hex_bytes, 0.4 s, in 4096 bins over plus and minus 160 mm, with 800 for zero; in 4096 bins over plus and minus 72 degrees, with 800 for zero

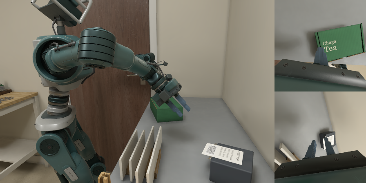R 169 264 661, 64 74 -22, 67 -67 -30, 28. L 141 293 1161, 33 93 -15, -32 -4 -95, 0. Base. Camera 434, -1 26 97, 100 4 0

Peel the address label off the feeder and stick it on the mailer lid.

4D18609E168B702885BDE88C56A7896FF7DD56EFED800800800
